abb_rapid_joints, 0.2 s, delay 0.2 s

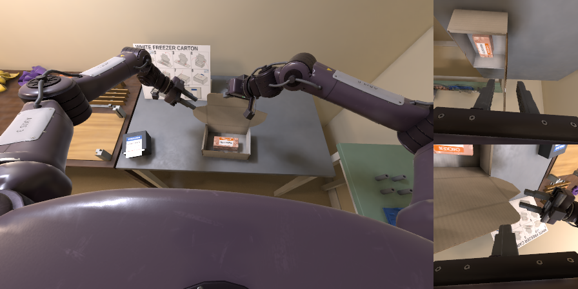R joints 74 39 -84 99 -42 -14 129, 577 10 333, 41 56 -72, -28 83 49, 0. L joints 72 32 -90 45 -60 43 15, 610 156 235, -1 -75 -66, 100 -3 2, 36. Torso joints 918. Base. Camera 122 7 808, 45 4 -89, 9 -100 0
T_ROB_R: MoveAbsJ [73.6,38.6,-83.7,99.0,-42.3,-13.6,128.8], vmax, fine, tool0;
T_ROB_R: g_MoveTo 0.0;
T_ROB_L: MoveAbsJ [72.1,31.7,-90.0,44.9,-60.1,43.3,14.7], vmax, fine, tool0;
T_ROB_L: g_MoveTo 36.2;
Set_torso [917.8];
Set_base [0.0,0.0,0.0];

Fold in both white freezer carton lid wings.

T_ROB_R: MoveAbsJ [73.5,37.4,-83.6,97.6,-41.8,-13.4,128.4], vmax, fine, tool0;
T_ROB_R: g_MoveTo 0.1;
T_ROB_L: MoveAbsJ [73.5,29.0,-92.2,40.3,-62.3,45.7,16.0], vmax, fine, tool0;
